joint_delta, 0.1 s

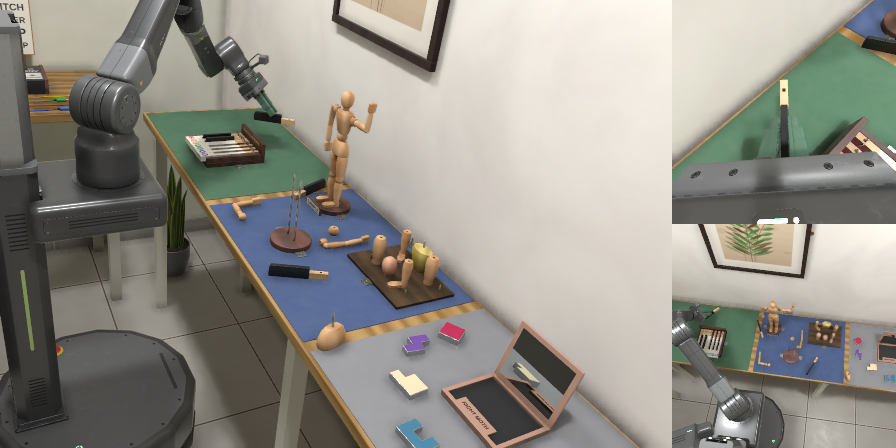R joints -45 58 78 -57 54 -54, 624 301 124, 54 -42 -73, -65 -76 -4, 9. Torso joints 521. Base. Camera -211 -1418 799, 48 73 -48, 86 -49 13

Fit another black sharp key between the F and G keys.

R499439631395416548491 B500500500
